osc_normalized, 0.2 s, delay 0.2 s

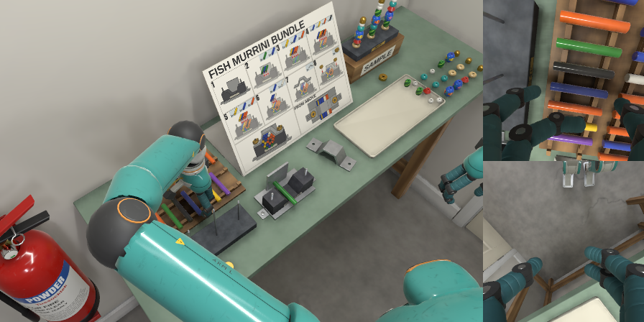R 362 -158 166, 0 0 -100, 0 100 0, 50, tips 0 -34 146, 12 33 147, -12 33 147. L 469 410 55, -2 -1 -100, 77 64 -2, 63, tips 0 70 145, 12 -34 147, -12 15 123. Base. Camera -33 358 933, 57 -6 -82, -11 -99 0

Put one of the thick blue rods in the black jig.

[0.000, 0.000, 0.000, 0.000, 0.000, 0.000, 0.21, 0.000, 0.000, 0.000, 0.000, 0.000, 0.000, 0.000, 0.000, 0.000, -0.003, 0.001, -0.018, 0.000, 0.000, 0.000, 0.00, 0.000, 0.000, 0.000, 0.000, 0.000, 0.000, 0.000, 0.000, 0.000, 0.000, 0.000, 0.000]
